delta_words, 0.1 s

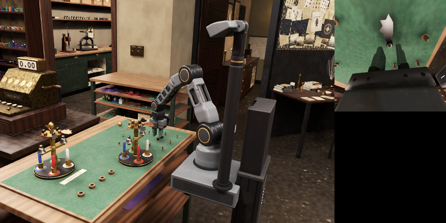R -31 672 1626, 0 100 0, 90 0 -44, 28. Base. Camera 731, 1 30 95, 100 -4 0

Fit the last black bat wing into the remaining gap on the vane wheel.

R down 6 B500500500
